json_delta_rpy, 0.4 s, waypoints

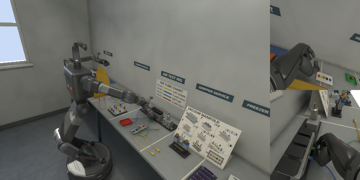R 566 -431 40, 50 11 -86, -4 -99 -15, 0, tips 12 38 105, 18 59 110, 6 45 63, -10 43 56, -22 42 51. L 515 444 371, 39 -66 -64, -86 -50 -1, 7, tips 18 -31 107, 18 -63 108, 6 -43 74, -10 -41 66, -21 -39 60. Base. Camera -374 -1339 924, 55 73 -41, 81 -59 3

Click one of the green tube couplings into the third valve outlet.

{"right": {"position": {"x": 1.7, "y": 2.9, "z": 12.3}, "rotation": {"roll": -0.1, "pitch": -0.1, "yaw": 0.3}, "grip": 0.07, "thumb": {"thumb_x": 0.5, "thumb_y": -7.5, "thumb_z": -0.2}, "index": {"index_x": -0.3, "index_y": 6.5, "index_z": -1.4}, "middle": {"middle_x": 0.0, "middle_y": -1.0, "middle_z": 2.0}, "ring": {"ring_x": 0.0, "ring_y": -1.0, "ring_z": 1.0}, "little": {"little_x": 0.0, "little_y": -1.0, "little_z": 1.0}}, "left": {"position": {"x": -0.1, "y": 1.4, "z": -0.3}, "rotation": {"roll": -0.1, "pitch": -0.1, "yaw": 0.0}, "thumb": {"thumb_x": 0.1, "thumb_y": 0.0, "thumb_z": 0.0}, "index": {"index_x": -0.3, "index_y": 0.0, "index_z": 0.0}, "middle": {"middle_x": 0.0, "middle_y": -0.1, "middle_z": 0.2}, "ring": {"ring_x": 0.0, "ring_y": 0.0, "ring_z": 0.2}, "little": {"little_x": 0.2, "little_y": 0.0, "little_z": 0.0}}, "base": {"forward": 0.1, "left": 0.0, "turn_left": 0.0}}
